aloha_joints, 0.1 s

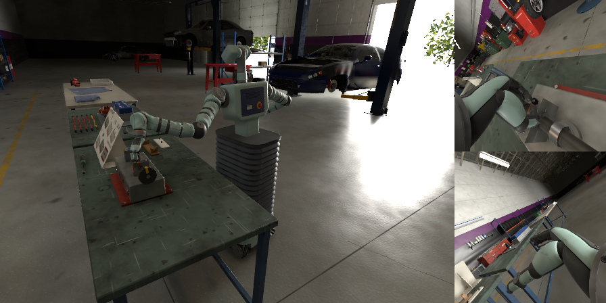R joints -6 73 -23 111 23 35 97, 402 -275 149, 21 98 -5, 98 -20 9, 81, tips 13 -10 103, 18 89 104, 3 90 105. L joints -34 50 74 76 61 -121 112, -60 806 165, 0 0 -100, 78 -63 0, 5, tips 14 -26 90, 15 -53 92, 5 -36 62. Torso joints 227. Base. Camera -1099 1230 666, 66 -64 -38, -69 -72 2
[-0.587, 0.879, 1.291, 1.329, 1.073, -2.120, 1.958, 0.07, 0.014, -0.026, 0.090, 0.015, -0.053, 0.092, 0.005, -0.036, 0.062, -0.112, 1.278, -0.407, 1.946, 0.410, 0.612, 1.701, 1.00, 0.013, -0.010, 0.103, 0.018, 0.089, 0.104, 0.003, 0.090, 0.105, 0.227, 0.000, 0.000, 0.000]

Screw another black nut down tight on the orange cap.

[-0.603, 0.878, 1.285, 1.329, 1.066, -2.056, 1.882, 0.06, 0.015, -0.026, 0.090, 0.015, -0.052, 0.092, 0.005, -0.036, 0.062, -0.112, 1.278, -0.407, 1.945, 0.410, 0.612, 1.701, 1.00, 0.013, -0.010, 0.103, 0.018, 0.089, 0.104, 0.003, 0.090, 0.105, 0.227, 0.000, 0.000, 0.000]
